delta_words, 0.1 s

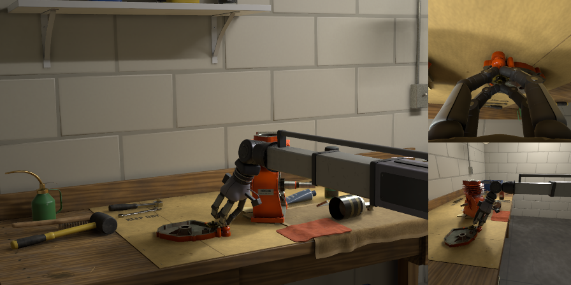R 14 479 1751, -39 87 31, -63 0 -78, 0, tips 18 -8 146, 18 8 146, -18 6 146, -18 -6 145. Camera 531, 0 14 99, 100 2 0

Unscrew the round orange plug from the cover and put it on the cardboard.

R left 4 down 1 near 4 ccw 27t500506498i500493497m500494497r500506497
